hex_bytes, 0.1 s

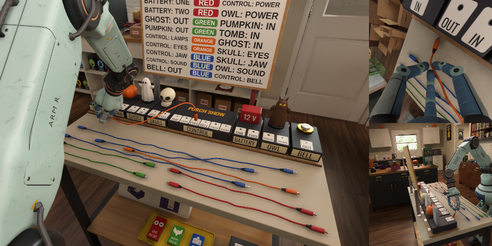R -317 441 686, -50 85 19, 79 53 -31, 8, tips 0 -12 147, 11 6 147, -11 7 147. Base. Camera 491, 0 56 83, 100 0 0

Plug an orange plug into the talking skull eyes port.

7F47F380B7C37DC7A1FFF8008158017E97F18018187F2801800800800
